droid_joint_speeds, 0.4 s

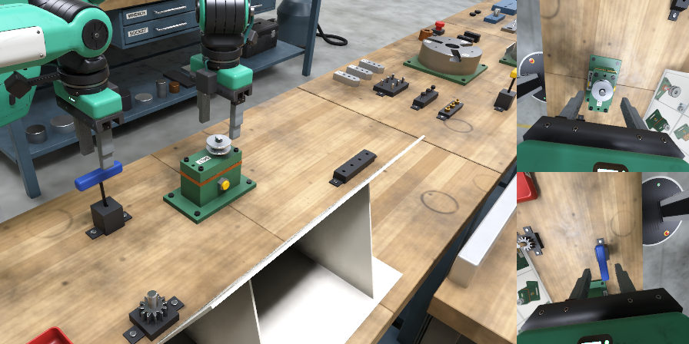R joints 113 25 -97 108 -69 86 4, 493 -35 158, -1 0 -100, -97 23 1, 45. L joints 127 30 -125 95 122 -76 -53, 605 163 159, 0 0 -100, 97 -24 0, 70. Torso joints 533. Camera 985 -468 580, -34 74 -58, 88 46 7

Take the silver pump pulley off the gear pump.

[0.00, 0.00, 0.00, 0.00, 0.00, 0.00, 0.00, 0.59, -0.15, 0.03, 0.00, 0.07, -0.15, 0.12, 0.07, 0.36, 0.000]
